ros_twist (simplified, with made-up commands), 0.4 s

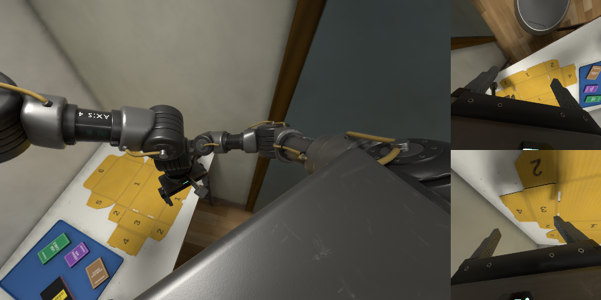R 648 -141 92, 60 5 -80, -46 84 -29, 110. L 380 -75 269, 0 0 -100, 0 100 0, 110. Base. Head -33 54. Camera 111 -41 828, 49 -32 -81, -55 -84 0

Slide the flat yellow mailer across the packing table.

right_twist: {linear: {x: 0.001, y: 0.004, z: -0.001}, angular: {x: 0.00, y: 0.00, z: 0.00}}
right_gripper: {position: 0.110}
left_twist: {linear: {x: 0.000, y: 0.001, z: 0.000}, angular: {x: 0.00, y: 0.00, z: 0.00}}
left_gripper: {position: 0.110}
cmd_vel: {linear: {x: 0.000, y: 0.000}, angular: {z: -0.108}}
head: {pan: 0.00, tilt: 0.00}
